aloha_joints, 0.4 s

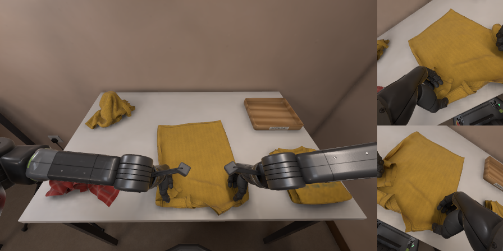R joints 103 53 -125 138 49 -59 101, 321 -149 822, -29 17 -94, 96 1 -29, 35, tips 15 21 124, 21 72 125, 4 72 125, -13 73 122, -27 75 109. L joints 76 40 -95 134 47 -82 102, 318 66 820, -29 -18 -94, -96 -1 30, 36, tips 15 -21 124, 21 -72 125, 4 -72 125, -13 -72 121, -28 -74 109. Torso joints 257. Base. Head 0 42. Camera 111 -1 1347, 69 0 -72, 0 -100 0
[1.320, 0.693, -1.651, 2.338, 0.827, -1.439, 1.781, 0.37, 0.015, -0.021, 0.124, 0.021, -0.072, 0.125, 0.004, -0.072, 0.125, -0.013, -0.072, 0.121, -0.028, -0.074, 0.109, 1.792, 0.923, -2.178, 2.400, 0.862, -1.038, 1.760, 0.37, 0.015, 0.021, 0.124, 0.021, 0.072, 0.125, 0.004, 0.072, 0.125, -0.013, 0.073, 0.122, -0.027, 0.075, 0.109, 0.257, 0.000, 0.000, 0.000, 0.000, 0.732]

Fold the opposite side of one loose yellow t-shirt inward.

[1.325, 0.689, -1.642, 2.331, 0.856, -1.438, 1.773, 0.37, 0.015, -0.022, 0.124, 0.021, -0.072, 0.125, 0.004, -0.073, 0.126, -0.012, -0.072, 0.121, -0.028, -0.075, 0.110, 1.799, 0.919, -2.175, 2.390, 0.895, -1.031, 1.744, 0.37, 0.015, 0.022, 0.124, 0.021, 0.072, 0.125, 0.004, 0.072, 0.125, -0.013, 0.073, 0.122, -0.028, 0.074, 0.110, 0.257, 0.000, 0.000, 0.001, -0.003, 0.731]
